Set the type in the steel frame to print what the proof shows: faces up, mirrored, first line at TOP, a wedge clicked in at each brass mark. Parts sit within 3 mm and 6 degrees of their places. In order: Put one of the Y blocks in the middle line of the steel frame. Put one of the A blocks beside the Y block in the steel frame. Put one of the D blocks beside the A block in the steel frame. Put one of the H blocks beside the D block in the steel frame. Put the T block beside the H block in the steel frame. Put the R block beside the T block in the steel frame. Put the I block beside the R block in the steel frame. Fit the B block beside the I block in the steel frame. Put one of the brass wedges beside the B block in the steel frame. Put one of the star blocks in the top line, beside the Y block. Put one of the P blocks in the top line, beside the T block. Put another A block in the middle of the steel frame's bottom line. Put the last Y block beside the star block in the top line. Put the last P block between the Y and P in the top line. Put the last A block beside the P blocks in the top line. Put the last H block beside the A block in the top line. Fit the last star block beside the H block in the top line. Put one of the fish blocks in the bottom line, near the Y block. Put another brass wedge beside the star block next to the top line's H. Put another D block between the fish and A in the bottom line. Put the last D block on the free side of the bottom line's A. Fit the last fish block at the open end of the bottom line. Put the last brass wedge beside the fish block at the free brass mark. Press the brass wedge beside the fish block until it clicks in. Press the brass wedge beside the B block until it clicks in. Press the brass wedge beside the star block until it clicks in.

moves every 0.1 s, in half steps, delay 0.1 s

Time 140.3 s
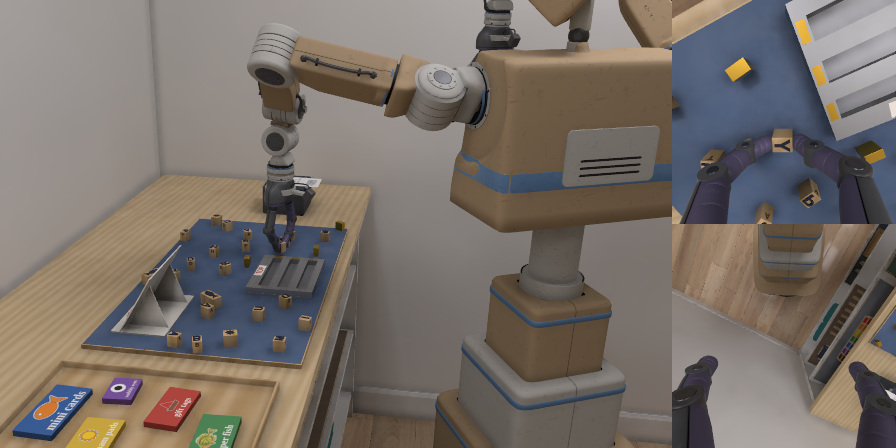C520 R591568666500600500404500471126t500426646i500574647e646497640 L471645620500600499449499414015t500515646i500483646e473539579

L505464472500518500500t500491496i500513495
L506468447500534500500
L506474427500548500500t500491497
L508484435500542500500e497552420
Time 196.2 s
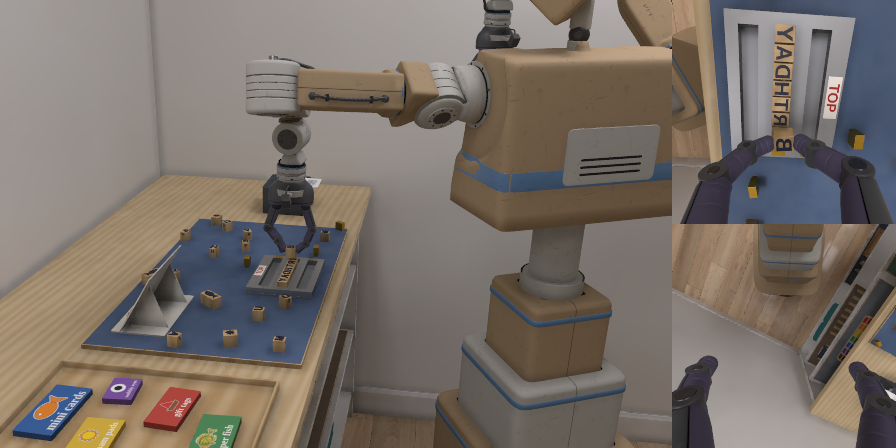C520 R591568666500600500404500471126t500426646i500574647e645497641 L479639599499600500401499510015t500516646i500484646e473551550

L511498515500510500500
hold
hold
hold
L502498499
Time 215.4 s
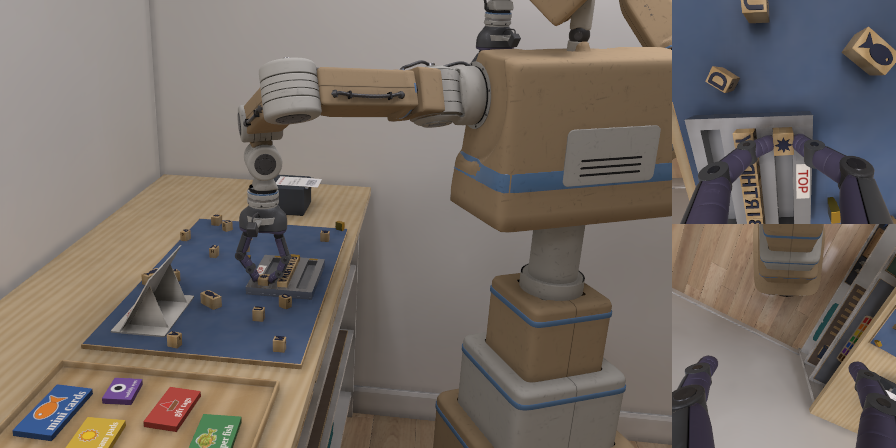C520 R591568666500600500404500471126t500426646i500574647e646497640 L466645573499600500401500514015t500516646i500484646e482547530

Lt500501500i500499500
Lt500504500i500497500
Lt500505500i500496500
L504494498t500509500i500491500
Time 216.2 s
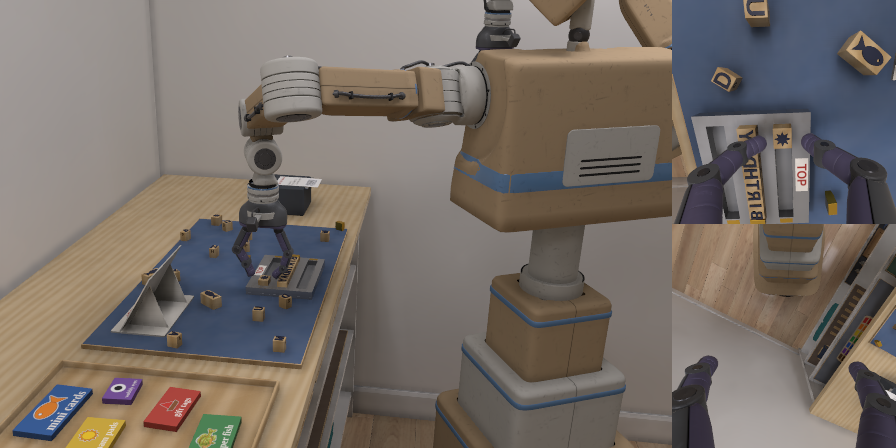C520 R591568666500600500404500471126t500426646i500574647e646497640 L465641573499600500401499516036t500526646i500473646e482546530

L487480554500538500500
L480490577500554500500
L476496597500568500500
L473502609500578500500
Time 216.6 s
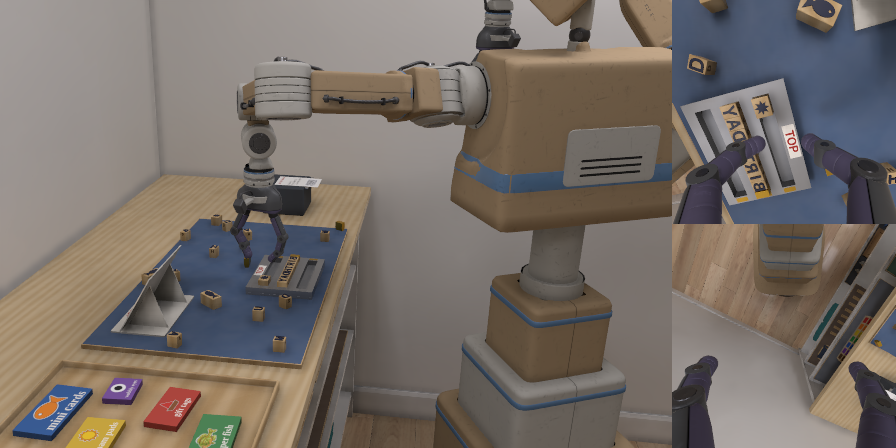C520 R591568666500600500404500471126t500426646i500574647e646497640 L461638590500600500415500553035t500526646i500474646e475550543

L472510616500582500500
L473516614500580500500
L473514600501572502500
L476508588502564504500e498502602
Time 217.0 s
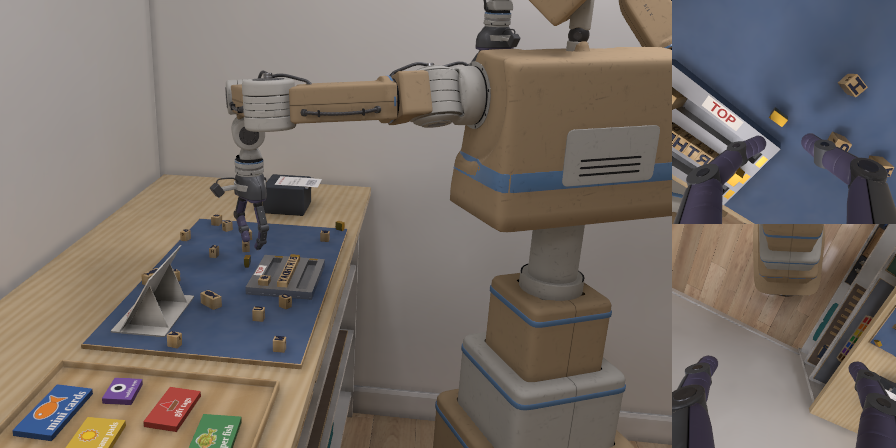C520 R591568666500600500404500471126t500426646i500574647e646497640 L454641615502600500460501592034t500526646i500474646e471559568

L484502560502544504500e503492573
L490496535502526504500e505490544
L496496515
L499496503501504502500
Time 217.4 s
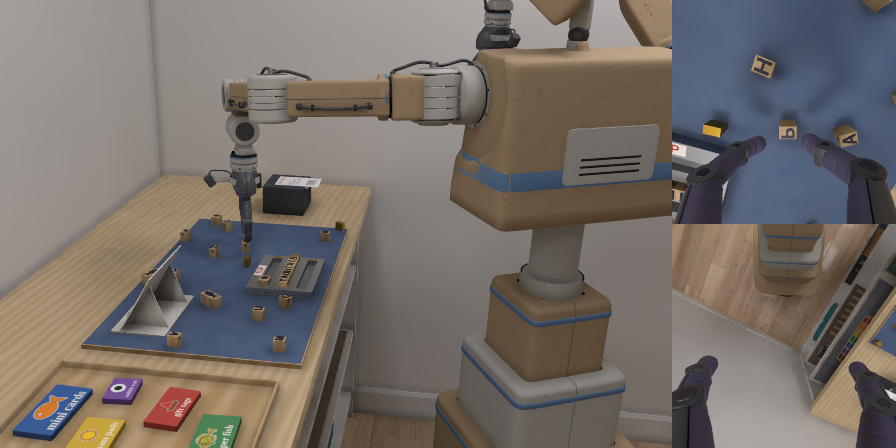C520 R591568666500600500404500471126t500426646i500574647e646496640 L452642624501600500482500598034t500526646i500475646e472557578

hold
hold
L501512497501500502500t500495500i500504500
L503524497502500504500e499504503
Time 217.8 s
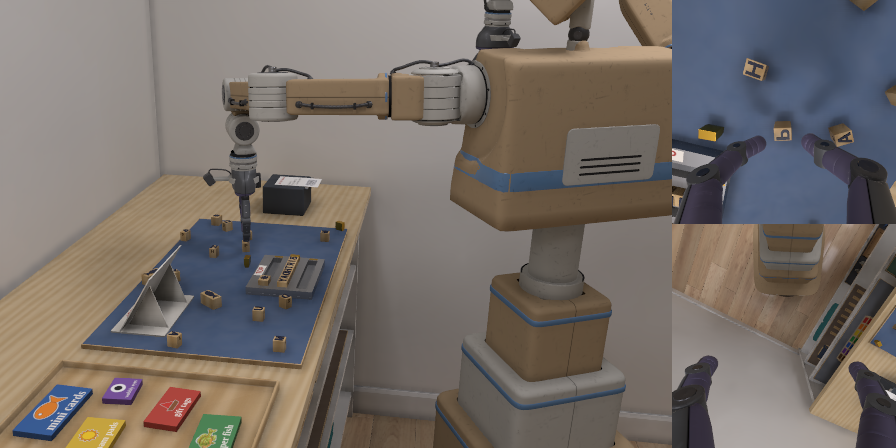C520 R591568666500600500404500471126t500426646i500574647e646496640 L451643624501600500483500599033t500525646i500475646e472558578

L503522497i500504500
L504510498t500495500i500504500
L504502498t500495500i500504500
Li500504500
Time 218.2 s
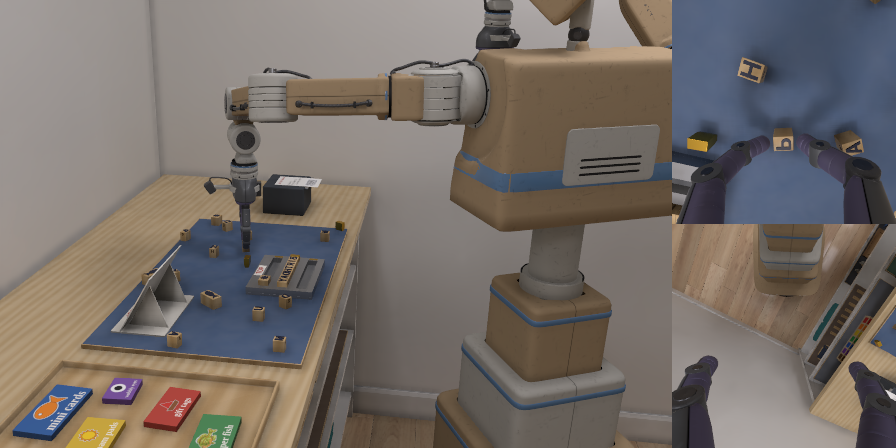C520 R591568666500600500404500471126t500426646i500574647e646497640 L451647624499600500483500599023t500519646i500479646e472558578

Lt500495500i500504500
Lt500495500i500504500
L502488499t500499499i500502499
L503476497500498500500t500497498i500507497
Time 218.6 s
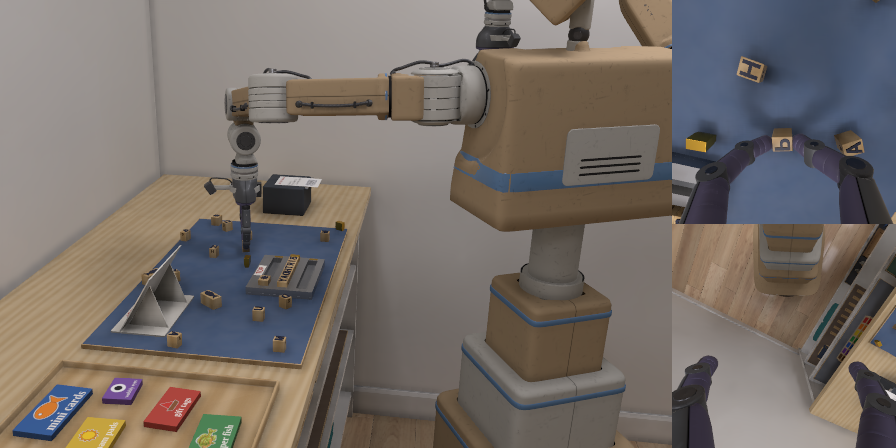C520 R591568666500600500404500471126t500426646i500574647e646497640 L451647624499600500483499599017t500515647i500481647e472558578

L506468489500490500500t500494496i500512495
L512464479500480500500t500492497i500512496
L521468460498462501500
L529474443498446501500
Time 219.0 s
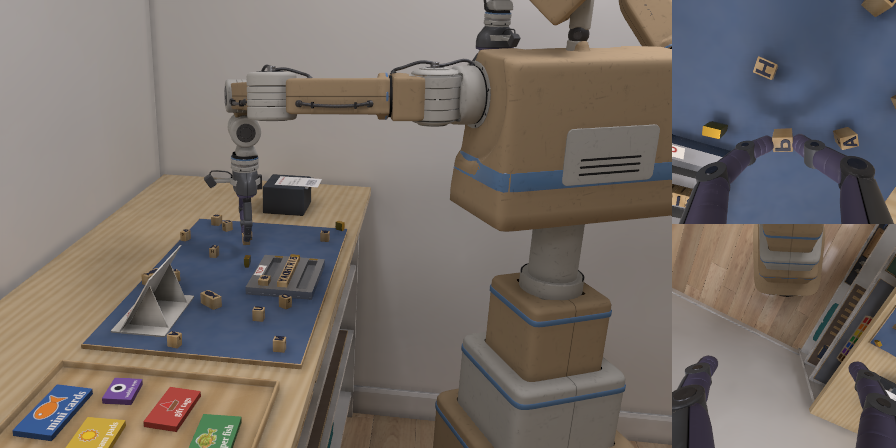C520 R591568666500600500404500471126t500426646i500574647e646497640 L453640621499600501472499596015t500515645i500483646e471556572

L535482427500432500500
L538490419499422498500
L541496416501418497500
L541502417499418498500
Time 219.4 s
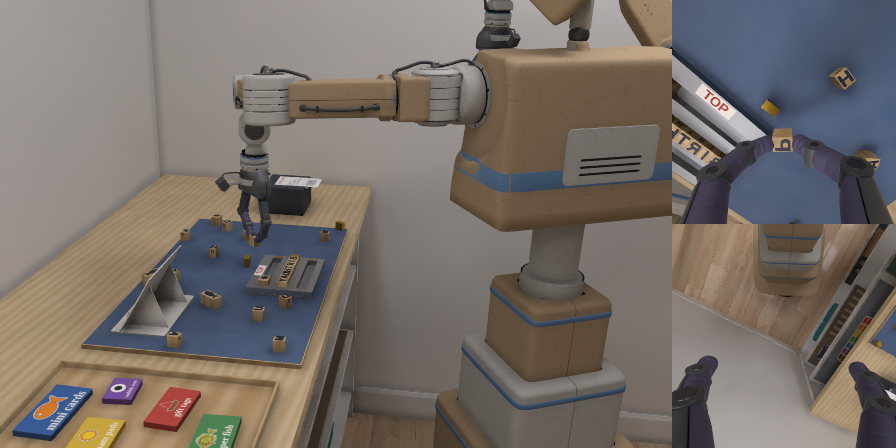C520 R591568666501600500404500471126t500426646i500574647e646497640 L460638605498600500427499568015t500515645i500483646e472555553

L538502425499426498500
L532502435499436498500
L523500454499454498500
L515498471499472498500
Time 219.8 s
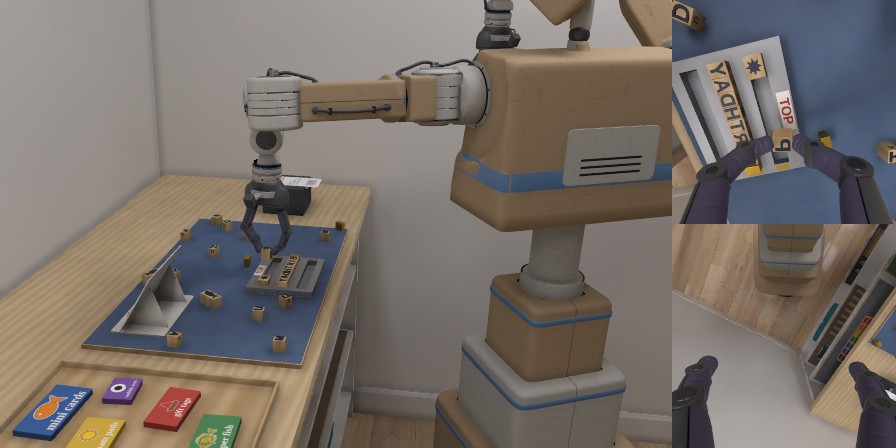C520 R591568666500600500404500471126t500426646i500574647e646497640 L467639590499600499403499523015t500515645i500483646e476553541

L509498485499488498500
hold
hold
hold
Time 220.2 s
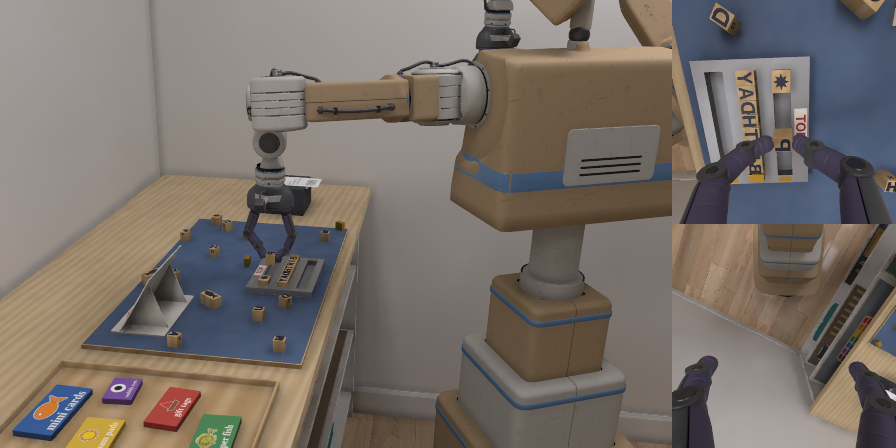C520 R591568666500600500404500471126t500426646i500574647e646497640 L468639587500600499401500514015t500515645i500483646e477553539

hold
L502500499
L502504499e499490503
L503506497
L504506498
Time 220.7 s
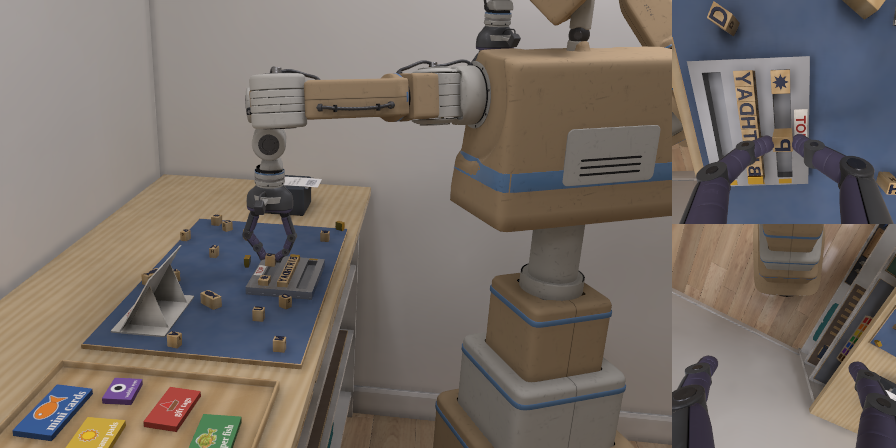C520 R591568666500600500404500471126t500426646i500574647e646497640 L468641587500600499401500514015t500515645i500483646e477552540

L502506499
L502508499
L504508498
L504506498
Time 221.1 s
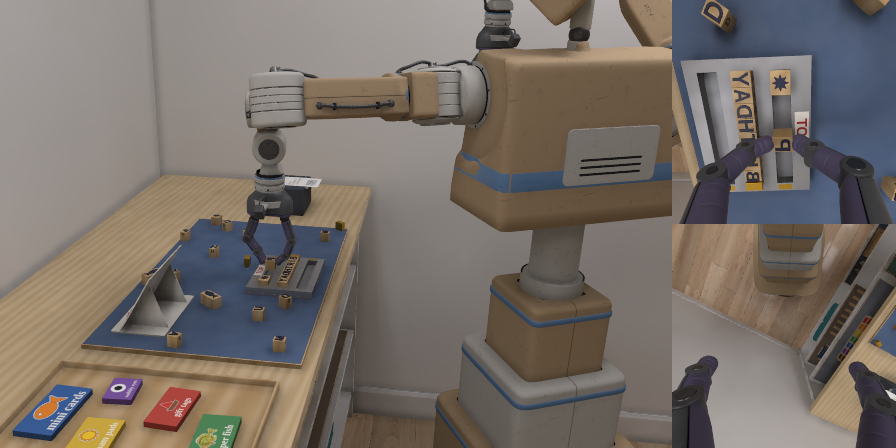C520 R591568666500600500404500471126t500426646i500574647e646497640 L468643587500600499401500514015t500515645i500483646e476552540

L502506499
L502506499
L502506499
L502504499
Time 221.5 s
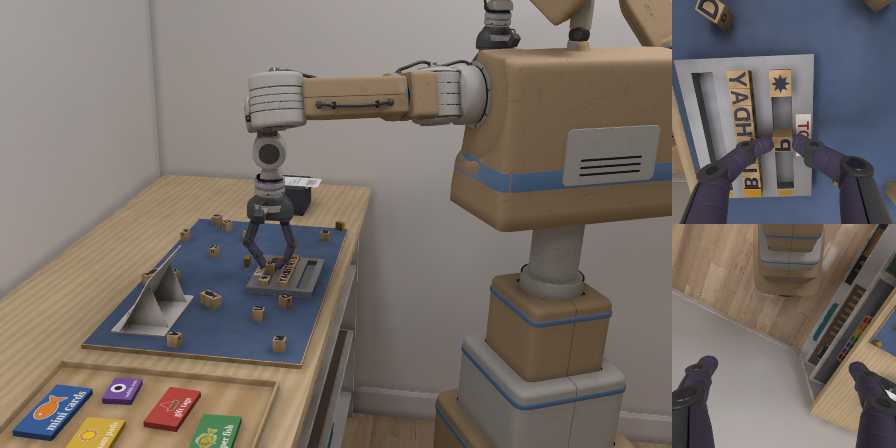C520 R591568666500600500404500471126t500426646i500574647e646497640 L468645587500600499401500514015t500515645i500483646e476552541

hold
L504498498
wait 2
Lt500496498i500505498
L504496498t500499500i500499500
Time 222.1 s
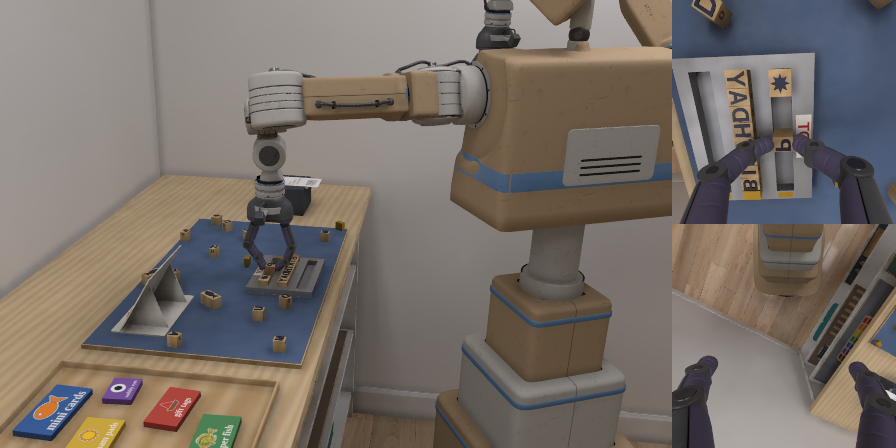C520 R591568666500600500404500471126t500426646i500574647e646497640 L468645587500600499401500514015t500515646i500484646e476552541

Lt500502500i500498500
L502496499t500504500i500495500
Lt500506500i500493501
L504492498t500507500i500492501
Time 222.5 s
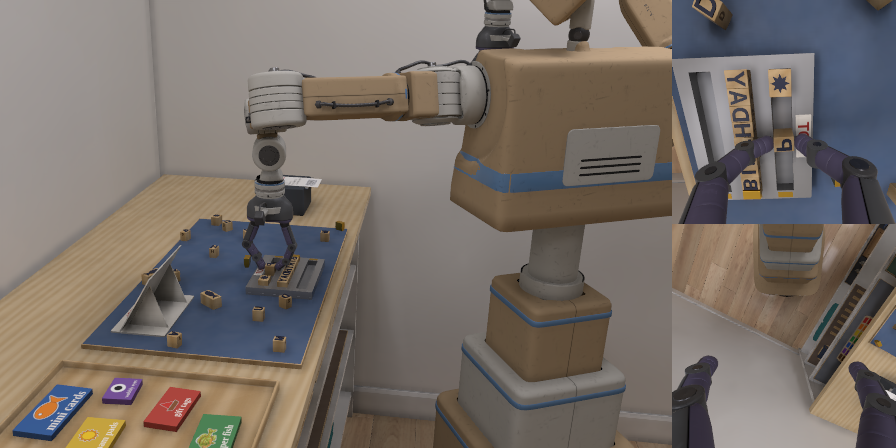C520 R591568666500600500404500471126t500426646i500574647e646497640 L468645587500600499401500514021t500520646i500482645e476552541

L504480498t500504500i500491501
L503470497501498502500i500491501
L498468492500490500500i500498501
L495470485500476500500i500502500e507484486
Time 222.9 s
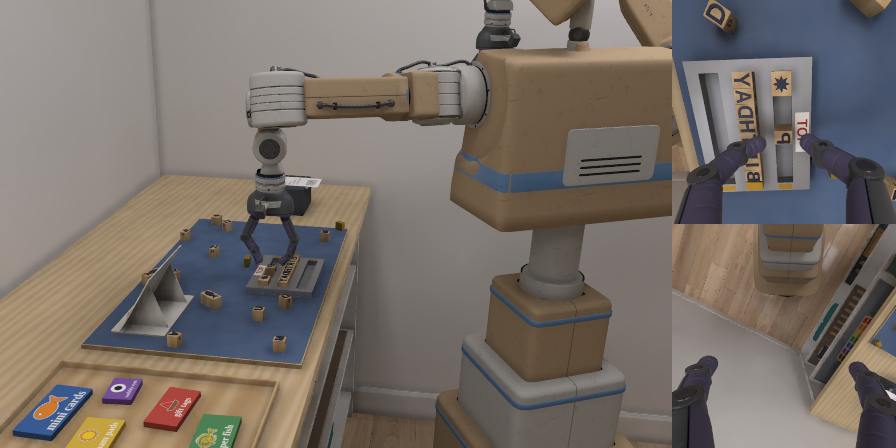C520 R591568666500600500404500471126t500426646i500574647e646497640 L468640586500600499401500511034t500524646i500473646e477551539

L487482466500454500500e512468477
L479490450500434500500e516464473
L475494435500418500500
L474496424500408500500
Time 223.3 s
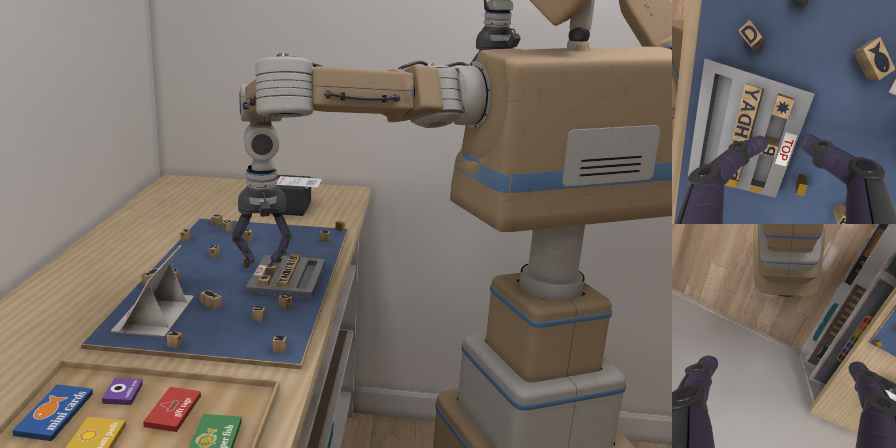C520 R591568666500600500404500471126t500426646i500574647e646497640 L463638576500600499407500464031t500524646i500476646e481544532

L471498417501404502500
L471498412501406502500
L470496406501406502500e532494459
L470496406500406500500e529502463
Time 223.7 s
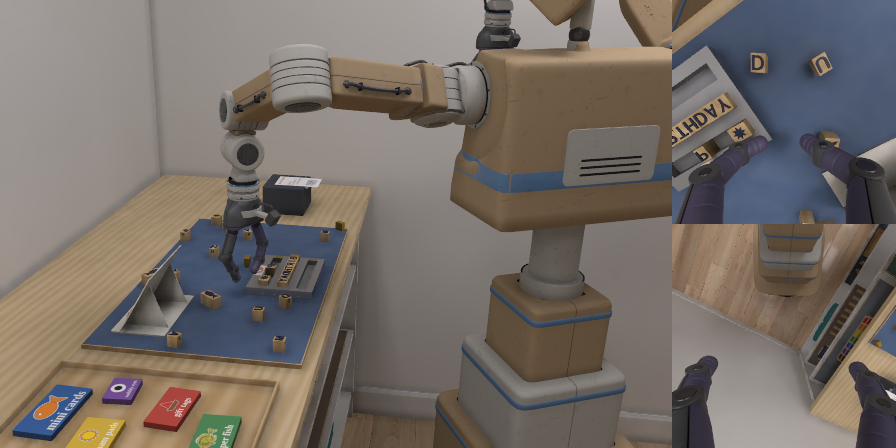C520 R591568666500600500404500471126t500426646i500574647e646497640 L456638557500600500454500411031t500524646i500476646e488541523

L471498403500406500500
L469500404498410501500
L467504403499410503500
L466506401499410503500
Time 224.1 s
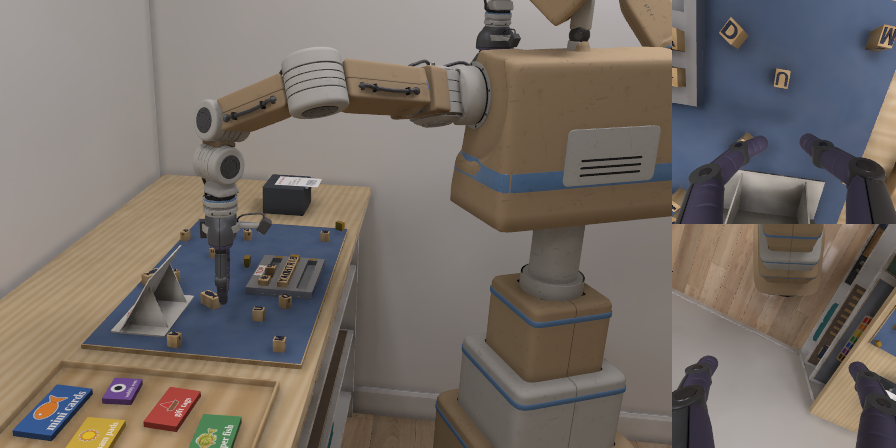C520 R591568666500600500404500471126t500426646i500574647e646497640 L448639533500600500533500406031t500524646i500476646e492542517

L464506407498410501500
L457508416498410501500
L454508437498416501500
L454504457498426501500
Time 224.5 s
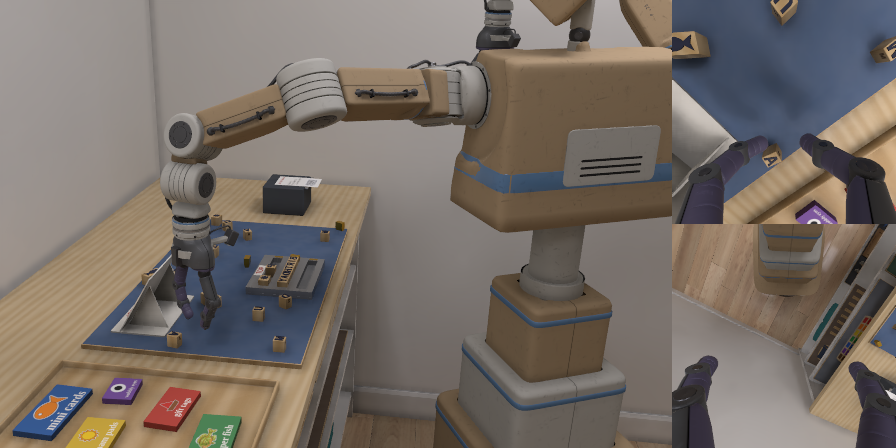C520 R591568666500600500404500471126t500426646i500574647e646497640 L439641518501600500580499441031t500524646i500476646e488548521

L464500483499450503500
L476498500499472503500
L488496503498488501500
L499496503498496501500
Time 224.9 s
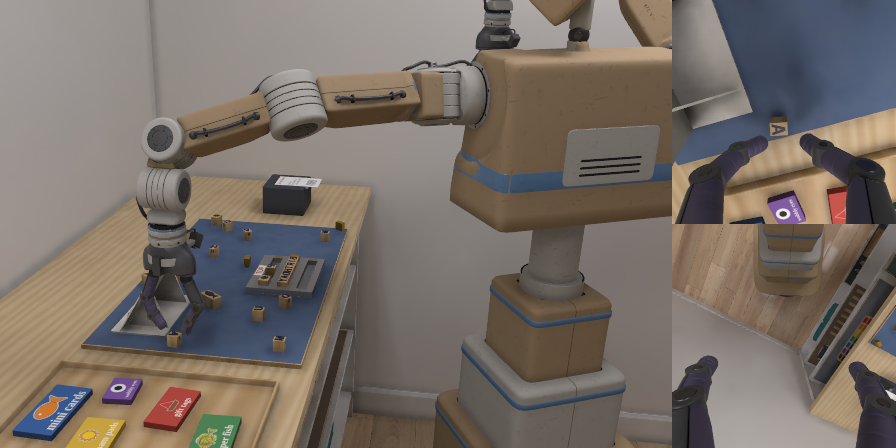C520 R591568666500600500404500471126t500426646i500574647e646497640 L433642516501600500593499464031t500524646i500476646e483552528

hold
hold
hold
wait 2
L505498502
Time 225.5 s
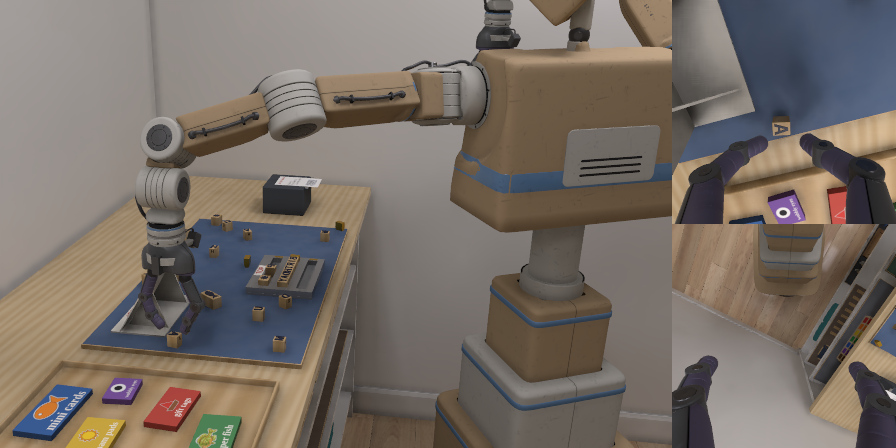C520 R591568666500600500404500471126t500426646i500574647e646497640 L433642516500600499593499464031t500524646i500476646e483552528

hold
hold
hold
L504510505500498500500t500496500i500504500
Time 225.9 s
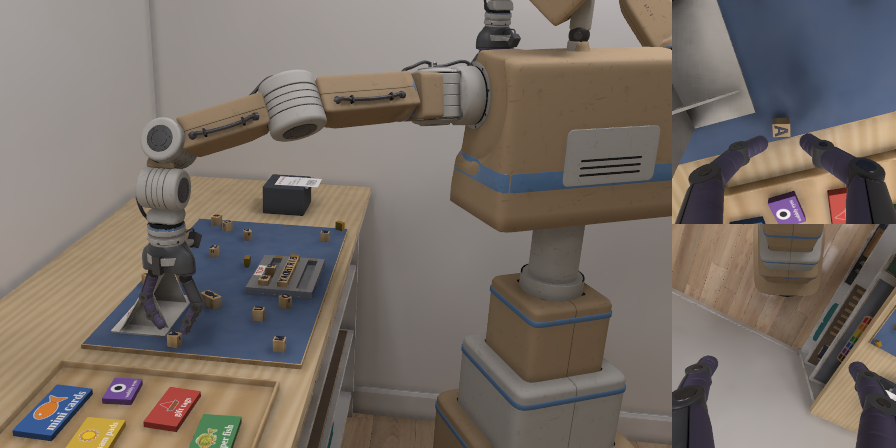C520 R591568666500600500404500471126t500426646i500574647e646497640 L433642516500600499593499464031t500524646i500476646e483552528

L505522511
L503520507501498502500t500496500i500504500
L503510501t500496500i500504500
Lt500496500i500504500
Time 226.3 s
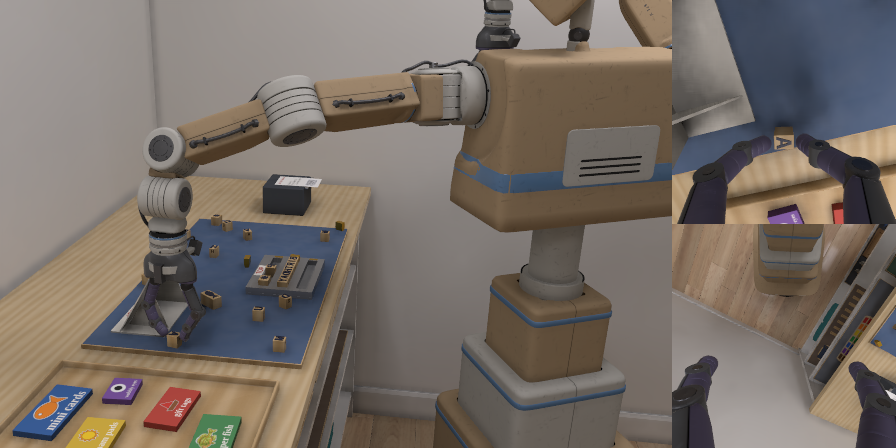C520 R591568666500600500404500471126t500426646i500574647e646497640 L433647518500600500594500465022t500519646i500481646e483554528

L504498500t500496500i500504500
Lt500496500i500504500
L504494500t500499499i500502499
L504486500t500496498i500507497
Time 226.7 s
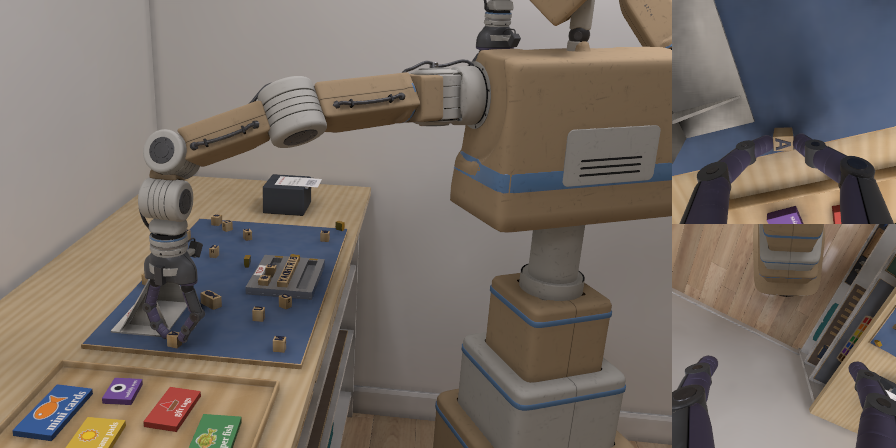C520 R591568666500600500404500471126t500426646i500574647e646497640 L433646518500600500594500465017t500517646i500483647e483554528

L505478498t500493497i500512495
L513474490500504500500t500492497
L523472487500510500500t500492497
L549470506502524499500
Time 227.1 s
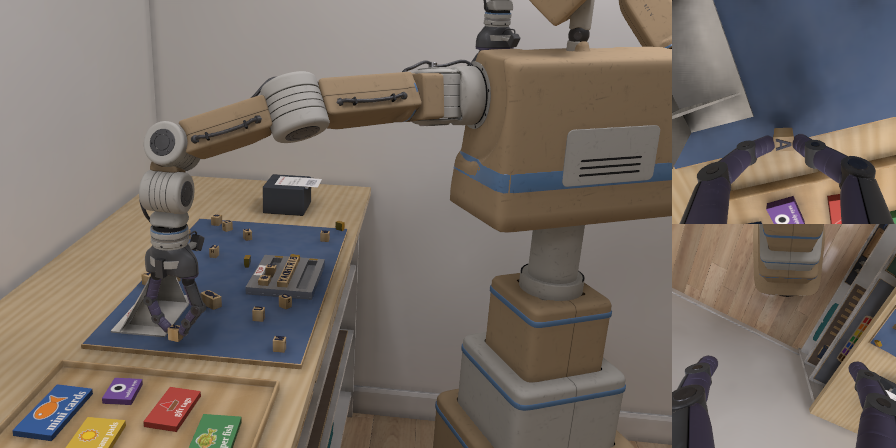C520 R591568666501600500404500471126t500426646i500574647e646497640 L436641516500600500592500460015t500516645i500484646e485551524

L572466533502542499500
L584466558500556500500i500511496
L588468577500566500500
L585474584501572497500
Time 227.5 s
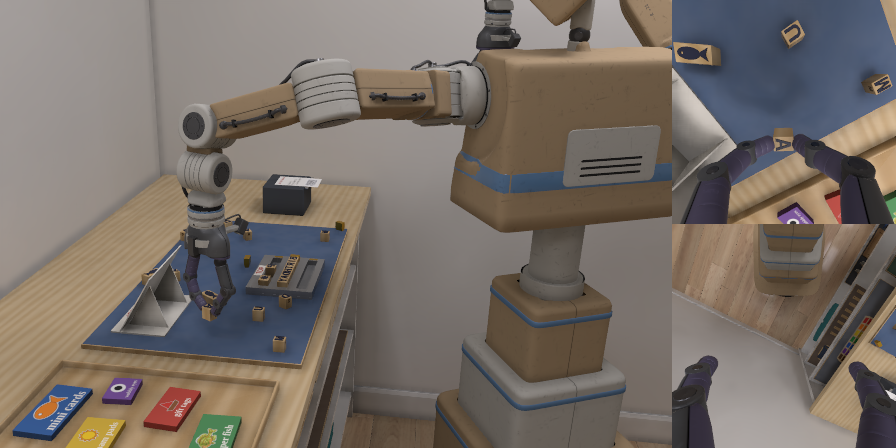C520 R591568666501600500404500471126t500426646i500574647e646497640 L451635528499600499570500429015t500516645i500484646e498543512

L583478590501576497500
L576482590501580497500
L568486587501582497500e488474517
L566490586503586497500e476472529
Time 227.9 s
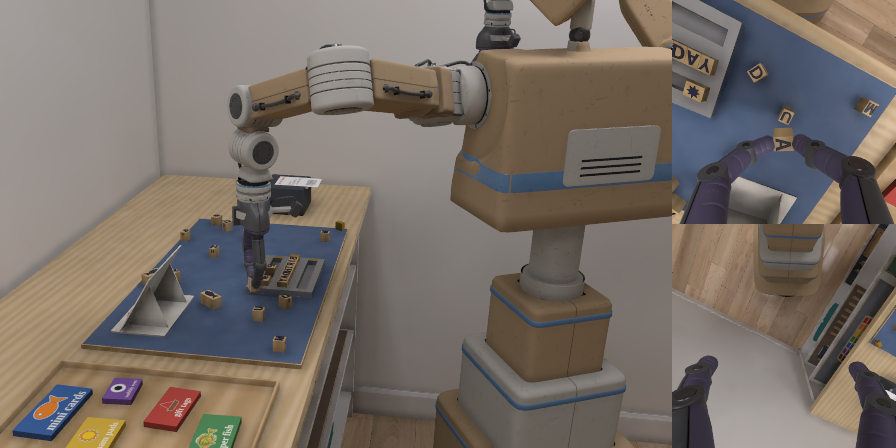C520 R591568666501600500404501471126t500426646i500574647e645497640 L469631549499600499510499400015t500516645i500484646e500537512

L563494585503590497500
L557498582501592497500
L551502578501594497500
L544506572501596497500
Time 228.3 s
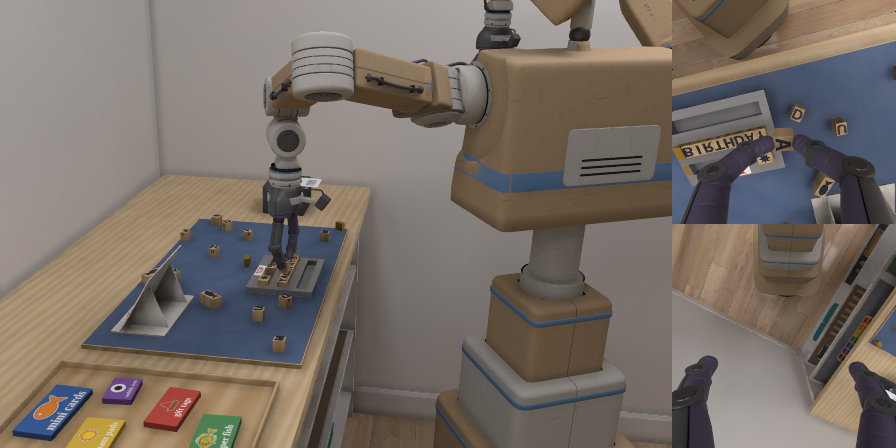C520 R591568666500600500404500471126t500426646i500574647e646497640 L479631565499600499450499414015t500516645i500484646e491536520

L536508565502596499500
L531512558502596499500
L528518556502596499500
L518520545500588500500
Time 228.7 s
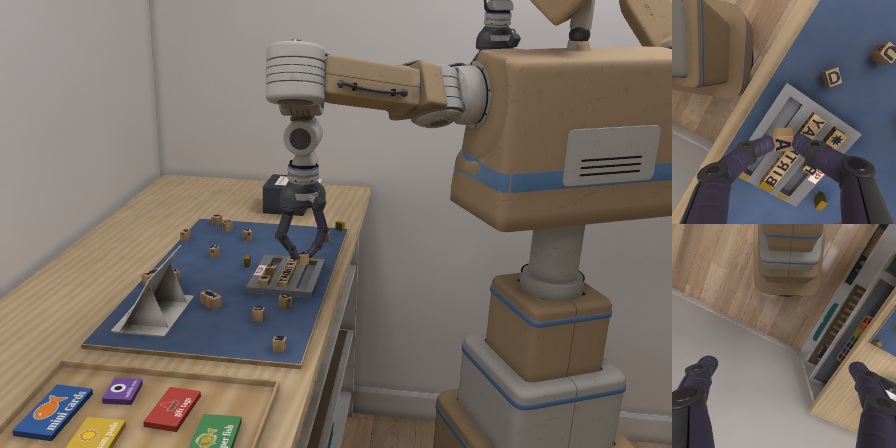C520 R591568666500600500404500471126t500426646i500574647e646497640 L486636580500600500402500479015t500516645i500484646e482541532

L511516534500574500500
L507512521502552499500
L505506511503532501500
L504502505501516502500
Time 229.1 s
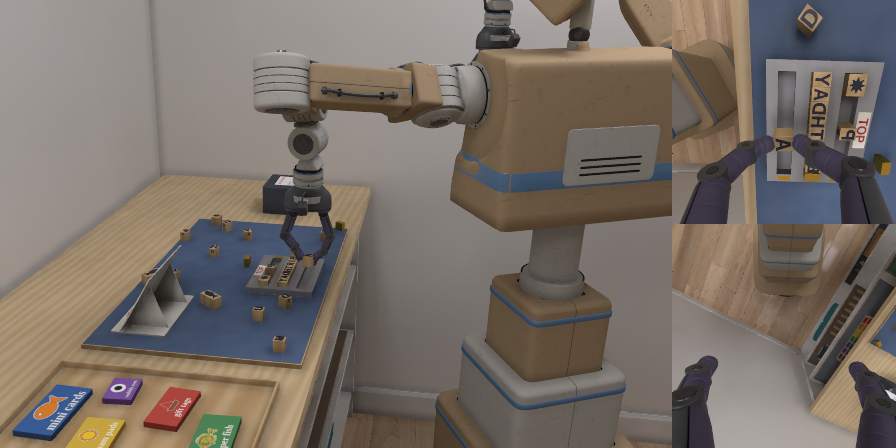C520 R591568666500600500404500471126t500426646i500574647e646497640 L487639585500600500401500512015t500516645i500484646e478545538

L503498501
hold
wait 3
L501496497
hold
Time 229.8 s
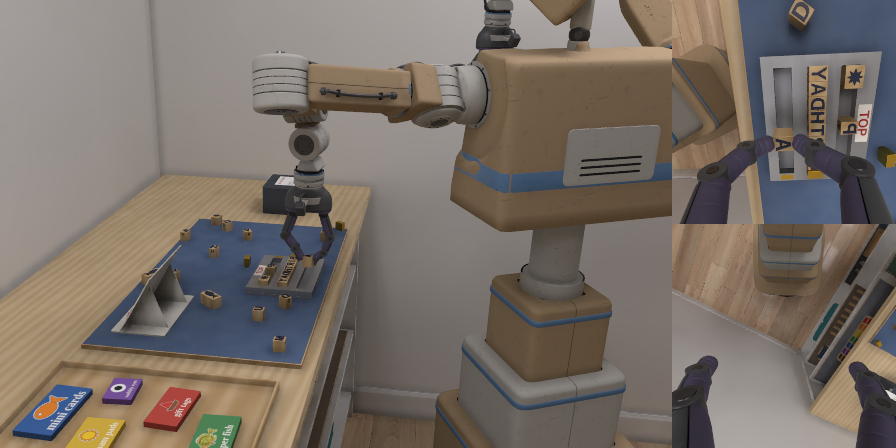C520 R591568666500600500404500471126t500426646i500574647e646497640 L487639585500600500401500515015t500516645i500484646e478545538

hold
hold
L503498497
L501502497500498500500
L501504497
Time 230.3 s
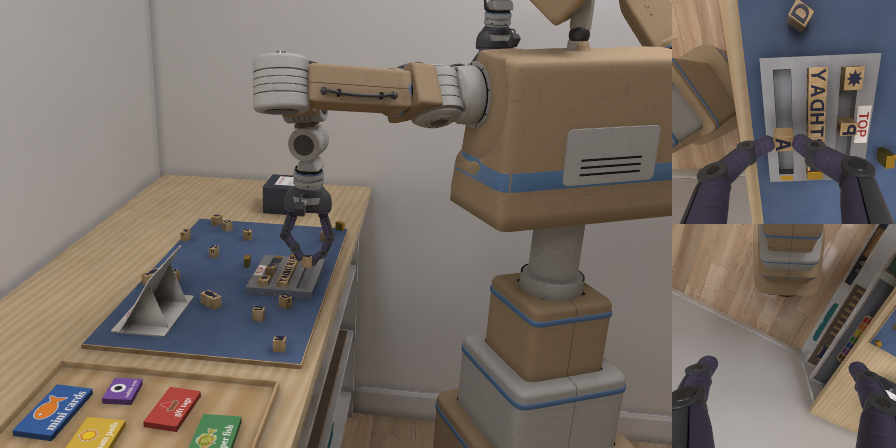C520 R591568666500600500404500471126t500426646i500574647e646497640 L487639584500600500401500514015t500516645i500484646e478545538

L502506499
L502508499
L504508498
L504506498
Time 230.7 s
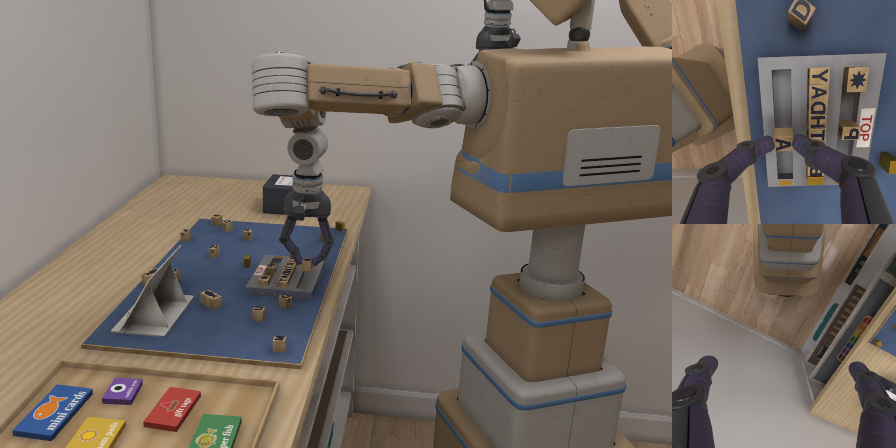C520 R591568666500600500404500471126t500426646i500574647e646497640 L487641584500600500401500514015t500516645i500484646e477546539

L502506499
L502508499
L502508499
L504506498
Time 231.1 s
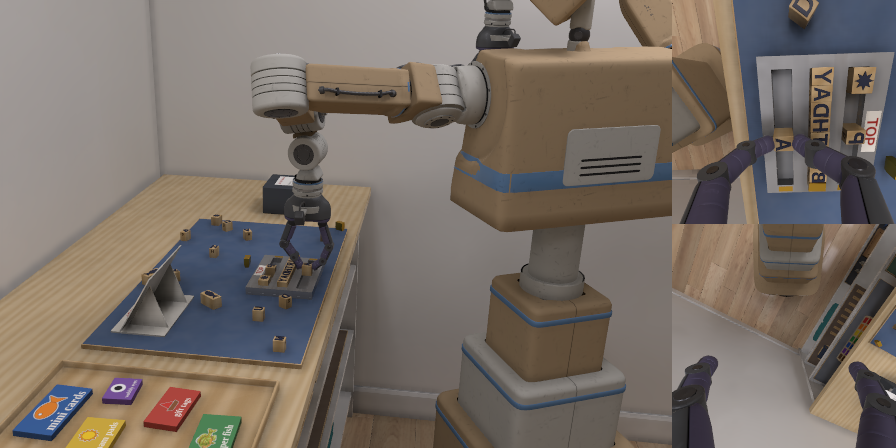C520 R591568666500600500404500471126t500426646i500574647e646497640 L487644584500600500401500514015t500516645i500484646e477547540

L504506498
L502506499
hold
hold
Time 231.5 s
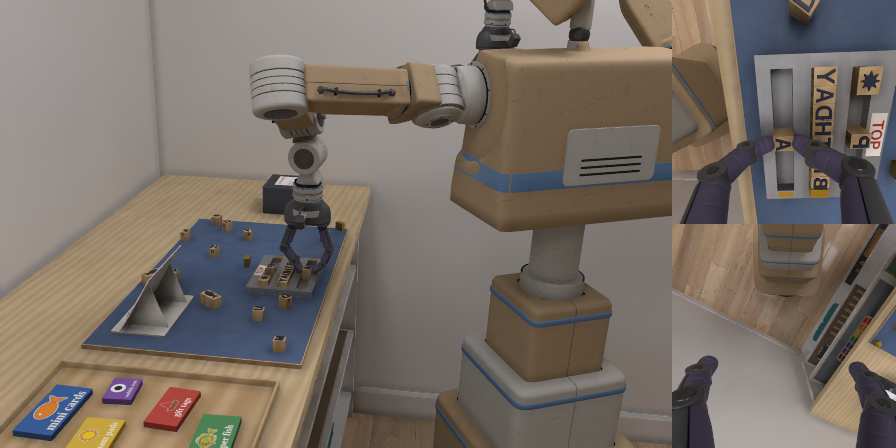C520 R591568666500600500404500471126t500426646i500574647e646497640 L487645584500600500401500514015t500516645i500484646e477547540

hold
Lt500496499i500506499
L502494499t500501500i500501500
Lt500502500i500498500
Lt500504500i500496500
L504496498t500507500i500492500
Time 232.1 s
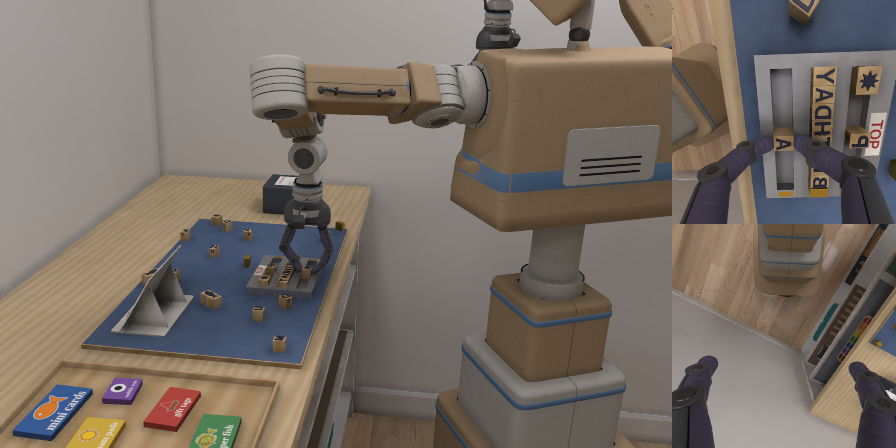C520 R591568666500600500404500471126t500426646i500574647e646497640 L487645584500600500401500514019t500518646i500482646e477547540

L504492498t500508500
L502482499t500508500
L502470499t500507501
L502464499t500506501
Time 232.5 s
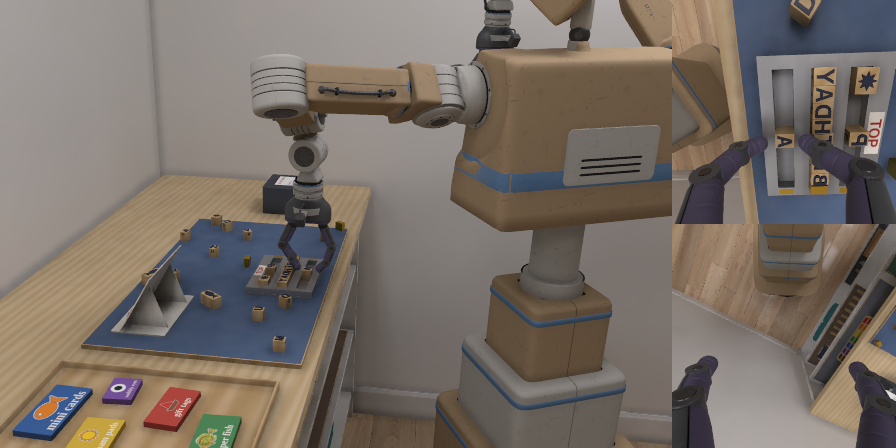C520 R591568666500600500404500471126t500426646i500574647e646497640 L487642584500600500401500514034t500526645i500475646e477546539

L502464499t500501500
L502470499t500498500
L504480498
L504488498
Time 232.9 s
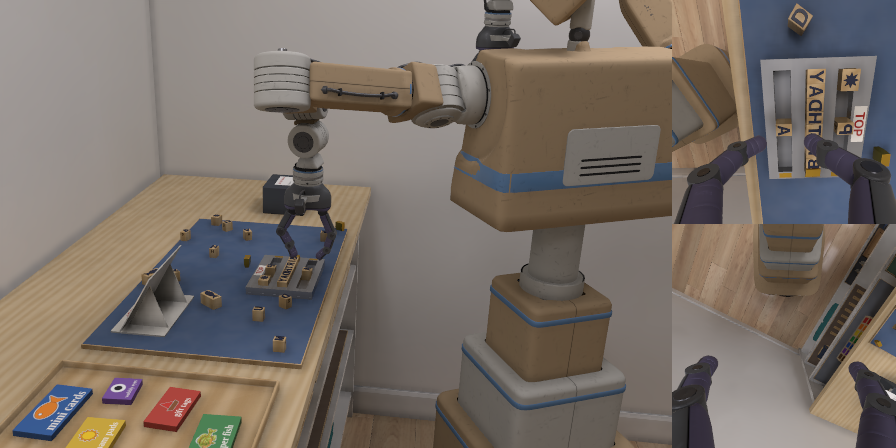C520 R591568666500600500404500471126t500426646i500574647e646497640 L487636584500600500401500514035t500527646i500475646e478544537

hold
hold
hold
B502500499
B509501494
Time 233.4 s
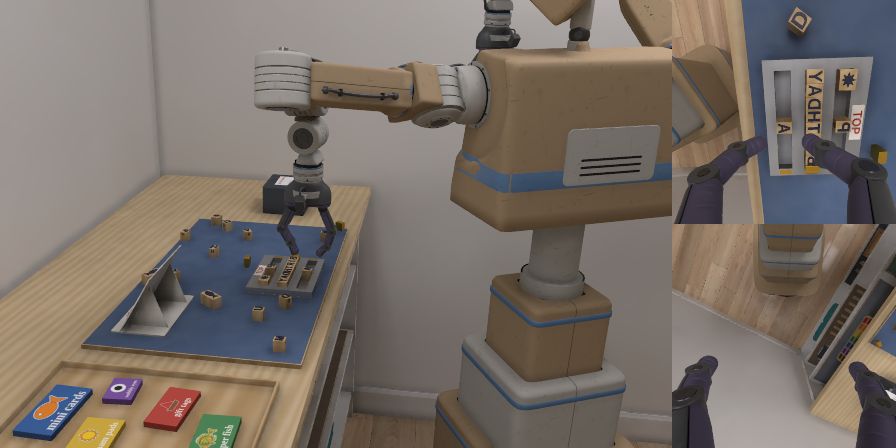C520 R591568666500600500404500471126t500426646i500574647e646497640 L487635585500600500401500514034t500526646i500475646e478544537

B518502488
B527503483
B535503478
B540504475
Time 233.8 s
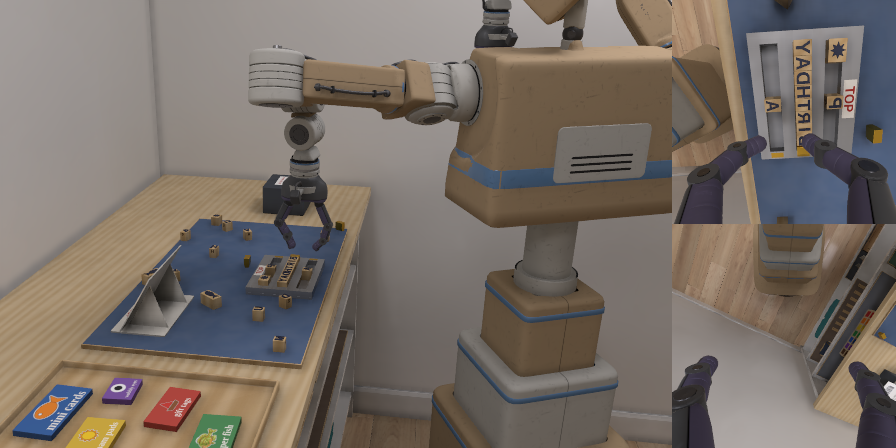C520 R591568677500600500403500476126t500426646i500574647e644497649 L483636601500600500402500519034t500526646i500475646e472544555

B542504473
B542504473
B541504474
B536503477
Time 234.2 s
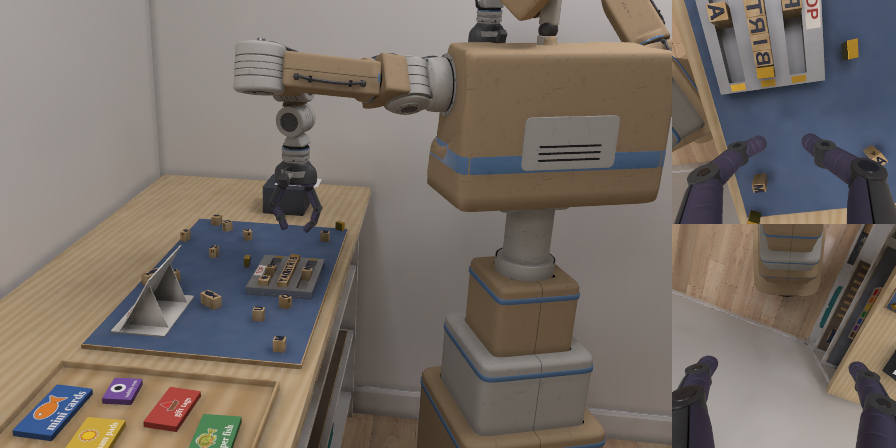C520 R592568694500600500401500483126t500426646i500574647e643497663 L479636626500600500403500526034t500526646i500475646e463544584

B529503481
B522502486
B513501492
hold
